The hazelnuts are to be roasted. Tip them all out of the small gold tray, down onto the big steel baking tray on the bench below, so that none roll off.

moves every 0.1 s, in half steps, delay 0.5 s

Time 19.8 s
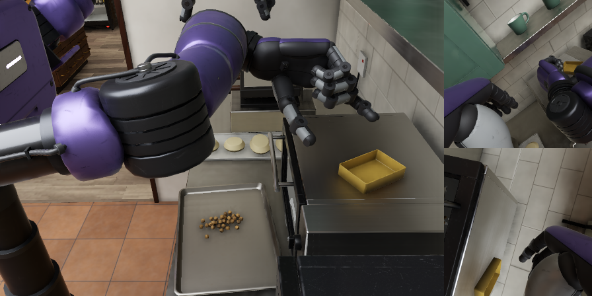C533 R552602430542542420589499546100t526496718i526668719m511576630r483570616l462569605e470552355 L496561498500600501400500504168t526519716i537318718m507317719r478316713l451319680e427529610

hold
hold
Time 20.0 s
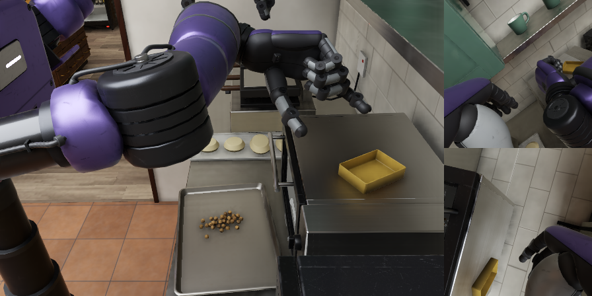C533 R550600431542542420589499546100t526496718i526668719m511576630r483570616l462569605e470551357 L496561498500600500400500504168t526519716i537318718m507317719r478316713l451319680e427529610

hold
hold
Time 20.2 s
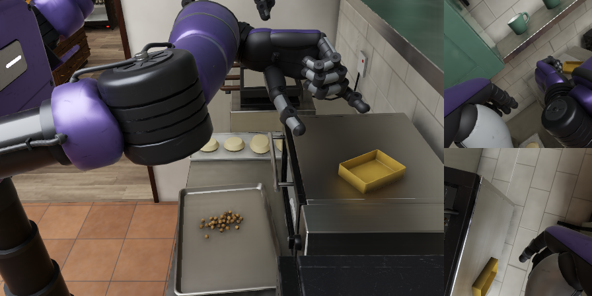C533 R550600431541542419589500545100t526496718i526668719m511576630r483570616l462569605e470551357 L496561498500600501400500504168t526519716i537318718m507317719r478316713l451319680e427529610

hold
hold
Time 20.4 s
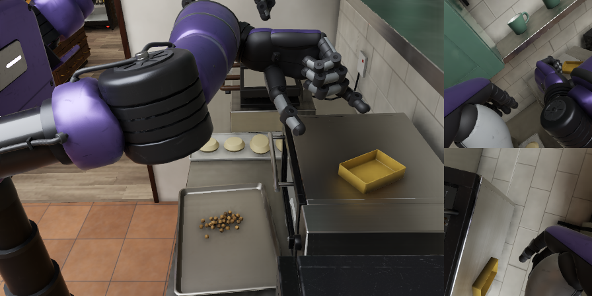C533 R550600431541542419589500545100t526496718i526668719m511576630r483570616l462569605e470551358 L496561498500600501400500504168t526519716i537318718m507317719r478316713l451319680e427529610

hold
hold
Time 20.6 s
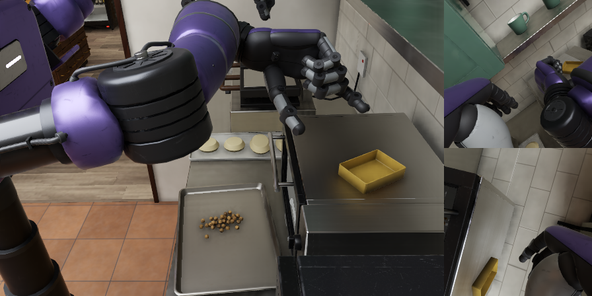C533 R550600431541542419589500545100t526496718i526668719m511576630r483570616l462569605e470551358 L496561498500600501400500504168t526519716i537318718m507317719r478316713l451319680e427529610

hold
hold
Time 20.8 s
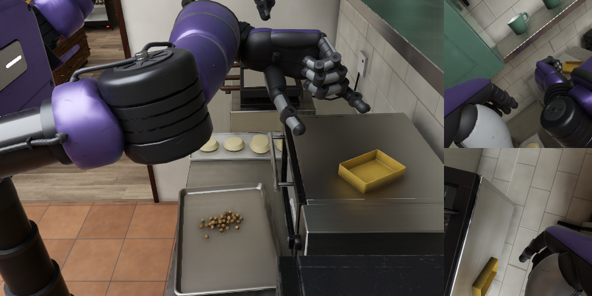C533 R550600431541542419589500545100t526496718i526668719m511576630r483570616l462569605e470551358 L496561498500600501400500504168t526519716i537318718m507317719r478316713l451319680e427529610

hold
hold
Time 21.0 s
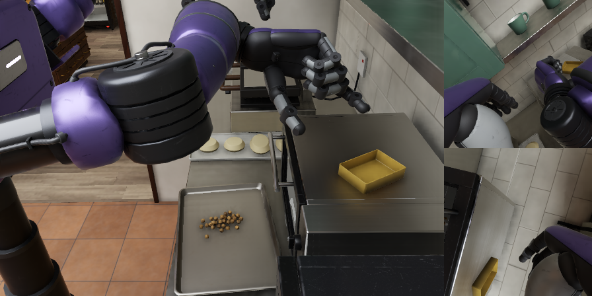C533 R550600431541542419589500545100t526496718i526668719m511576630r483570616l462569605e470551358 L496561498500600501400500504168t526519716i537318718m507317719r478316713l451319680e427529610

hold
hold
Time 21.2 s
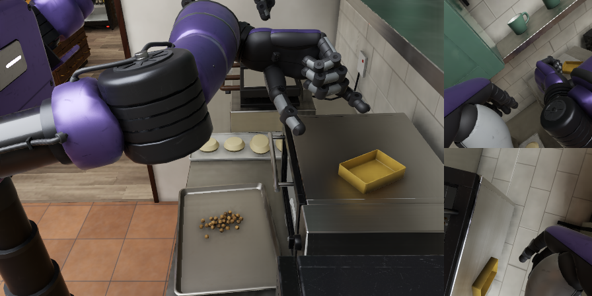C533 R550600431541542419589500545100t526496718i526668719m511576630r483570616l462569605e470551358 L496561498500600501400500504168t526519716i537318718m507317719r478316713l451319680e427529610

hold
hold
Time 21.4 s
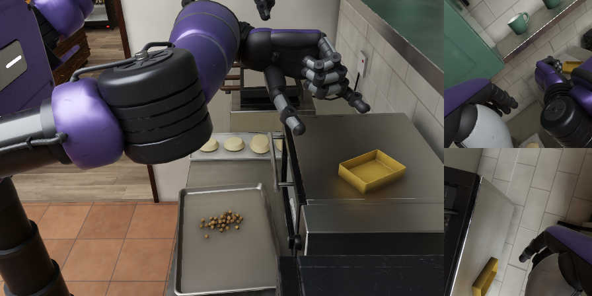C533 R550600431541542419589500545100t526496718i526668719m511576630r483570616l462569605e470551358 L496561498500600501400500504168t526519716i537318718m507317719r478316713l451319680e427529610

hold
hold
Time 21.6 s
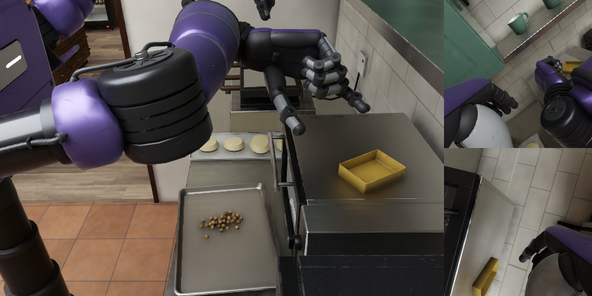C533 R550600431541542419589500545100t526496718i526668719m511576630r483570616l462569605e470551358 L496561498500600501400500504168t526519716i537318718m507317719r478316713l451319680e427529610

done
